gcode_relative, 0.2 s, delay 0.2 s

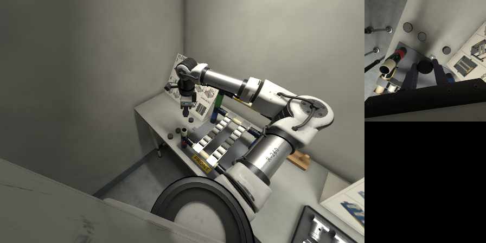R 663 132 175, 1 0 -100, 97 25 1, 33. Base. Camera 243 23 620, 61 19 -77, 29 -96 0

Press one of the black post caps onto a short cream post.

G91 G1 X-37.6 Y-8.9 Z2.1 A0.0 B0.0 C0.0 S21.9
